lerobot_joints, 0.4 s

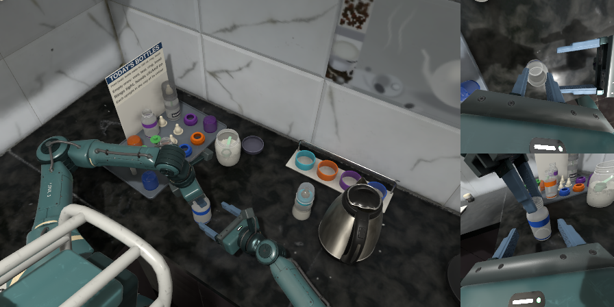R joints 68 19 -88 92 127 -20 119, 432 169 81, 0 97 -26, 100 0 0, 80. L joints 88 62 -81 121 83 -84 -142, 434 230 110, 25 -10 -96, -36 -93 0, 33. Torso joints 355. Base. Camera 88 -248 998, 45 45 -77, 69 -72 -2
{"right_j1.pos": 68.0, "right_j2.pos": 19.1, "right_j3.pos": -88.3, "right_j4.pos": 91.5, "right_j5.pos": 126.9, "right_j6.pos": -19.8, "right_j7.pos": 119.2, "right_grip.pos": 72, "left_j1.pos": 87.7, "left_j2.pos": 62.4, "left_j3.pos": -81.2, "left_j4.pos": 121.2, "left_j5.pos": 83.1, "left_j6.pos": -84.0, "left_j7.pos": -142.1, "left_grip.pos": 30, "t1.pos": 355.2, "forward.pos": 0.0, "left.pos": 0.0, "turn_left.pos": 0.0}

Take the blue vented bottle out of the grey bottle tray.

{"right_j1.pos": 68.1, "right_j2.pos": 19.2, "right_j3.pos": -88.4, "right_j4.pos": 91.6, "right_j5.pos": 126.9, "right_j6.pos": -19.8, "right_j7.pos": 119.2, "right_grip.pos": 72, "left_j1.pos": 87.4, "left_j2.pos": 62.6, "left_j3.pos": -81.4, "left_j4.pos": 121.5, "left_j5.pos": 82.7, "left_j6.pos": -83.7, "left_j7.pos": -141.9, "left_grip.pos": 48, "t1.pos": 354.9, "forward.pos": -0.1, "left.pos": 0.0, "turn_left.pos": 0.0}
